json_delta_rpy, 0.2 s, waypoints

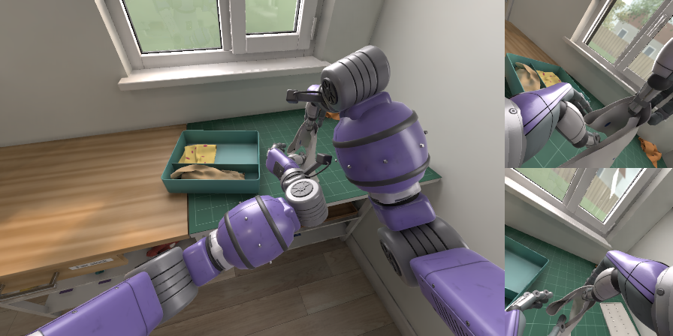R 610 -128 242, 24 -1 -97, 97 -8 24, 0, tips 14 39 126, 19 53 126, 4 53 126, -13 47 122. L 600 -95 155, 81 -46 -35, -50 -87 0, 42, tips 15 -19 124, 21 -76 126, 4 -75 125, -13 -76 122. Base. Head 2 45. Camera 169 3 513, 71 3 -71, 4 -100 0

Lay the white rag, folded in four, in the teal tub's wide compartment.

{"right": {"position": {"x": -0.3, "y": 0.0, "z": -0.2}, "rotation": {"roll": -0.2, "pitch": -0.2, "yaw": -0.1}, "thumb": {"thumb_x": 2.9, "thumb_y": 23.9, "thumb_z": -8.8}, "index": {"index_x": 0.2, "index_y": -13.7, "index_z": -5.1}, "middle": {"middle_x": 0.6, "middle_y": -6.2, "middle_z": -2.9}, "ring": {"ring_x": 0.0, "ring_y": 0.4, "ring_z": -0.4}}, "left": {"position": {"x": 0.1, "y": 0.0, "z": 0.0}, "grip": 0.32, "thumb": {"thumb_x": 0.0, "thumb_y": -5.0, "thumb_z": 0.0}, "index": {"index_x": 0.0, "index_y": 7.2, "index_z": 0.0}, "middle": {"middle_x": 0.0, "middle_y": 6.2, "middle_z": 0.0}, "ring": {"ring_x": 0.0, "ring_y": 7.2, "ring_z": 0.0}}, "base": {"forward": 0.0, "left": 0.1, "turn_left": 0.0}, "head": {"pan": -0.1, "tilt": 0.0}}
